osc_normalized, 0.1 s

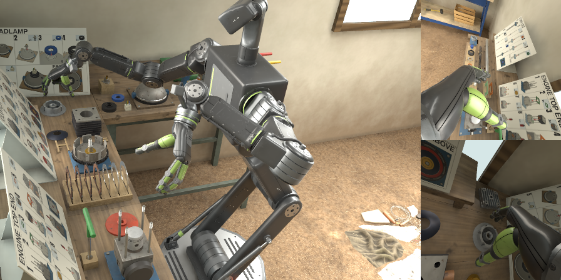R 549 -541 115, -2 0 -100, 92 -40 -2, 94, tips 15 -7 124, 23 101 125, 6 102 125, -10 40 66, -21 39 60. L 475 388 430, 79 -3 -61, 19 -94 29, 96, tips 15 12 123, 21 -106 124, 4 -106 125, -13 -107 122, -28 -104 102. Base. Camera 808 1262 1186, -40 -72 -57, -91 40 14

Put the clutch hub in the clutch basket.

[0.012, -0.103, -0.043, -0.009, 0.008, -0.048, -0.95, 0.000, 0.000, 0.000, 0.000, 0.000, 0.000, 0.000, 0.000, 0.000, 0.000, 0.000, 0.000, 0.000, 0.000, 0.000, 0.000, 0.000, 0.000, 0.000, 0.000, 0.000, -1.00, 0.000, 0.000, 0.000, 0.000, 0.000, 0.000, 0.000, 0.000, 0.000, 0.000, 0.000, 0.000, 0.000, 0.000, 0.000, 0.000, 0.000, 0.000]
